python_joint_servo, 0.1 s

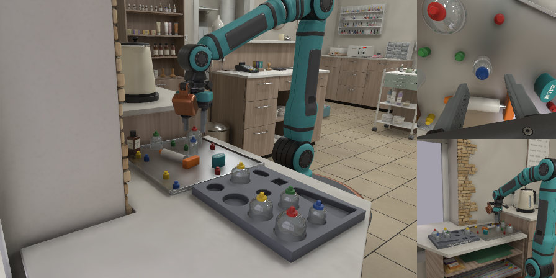R joints -9 -7 122 1 65 -39, 543 80 818, 0 1 -100, -74 67 1, 49. Camera 903 1016 1096, -38 -87 -30, -92 40 2
arm.servo_j([-0.160, -0.124, 2.134, 0.009, 1.130, -0.681])
arm.gripper.move(0.049)

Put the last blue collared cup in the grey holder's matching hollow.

arm.servo_j([-0.149, -0.117, 2.150, 0.000, 1.106, -0.690])
